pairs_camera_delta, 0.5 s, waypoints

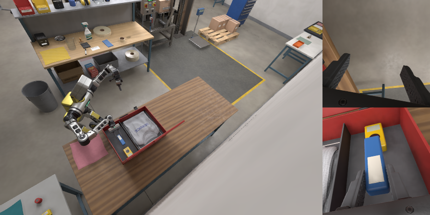R -422 292 1489, 46 88 11, -76 46 -46, 34. L -471 -240 1723, 4 61 79, -18 -77 61, 85. Base. Camera 1512, 13 -59 -80

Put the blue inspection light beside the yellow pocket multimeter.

R: position x=-3 y=+24 z=+29 rotation rx=-0.1 ry=+0.9 rz=+0.9 grip=-34 | L: position x=+0 y=+0 z=+0 | base forward=+0 left=+0 turn_left=+0.0
